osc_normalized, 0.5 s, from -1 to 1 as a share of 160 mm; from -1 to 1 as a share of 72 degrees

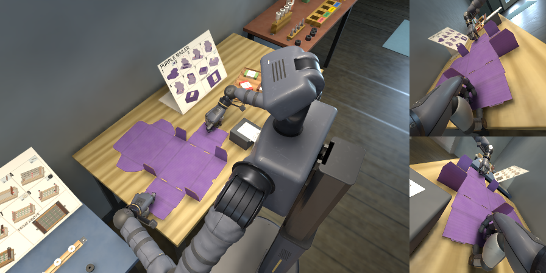R 451 -301 -1, 4 14 -99, 25 96 15, 18, tips 17 24 106, 17 70 108, 6 43 75, -10 40 66, -21 39 59. L 451 223 7, 4 -15 -99, -25 96 -15, 18, tips 17 -24 106, 17 -70 108, 6 -43 74, -10 -40 66, -22 -39 60. Base. Camera -33 545 1161, 34 -53 -78, -85 -53 0

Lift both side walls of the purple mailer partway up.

[-0.023, 0.048, 0.204, 0.099, -0.102, 0.058, 0.66, 0.000, 0.000, 0.000, 0.004, -0.007, 0.001, 0.000, 0.000, 0.000, 0.000, 0.000, 0.000, 0.000, 0.000, 0.000, -0.022, -0.050, 0.141, -0.100, -0.099, -0.059, 0.64, 0.000, 0.000, 0.000, 0.000, 0.000, 0.000, 0.000, 0.000, 0.000, 0.000, 0.000, 0.000, 0.000, 0.000, 0.000, 0.000, 0.000, 0.000]
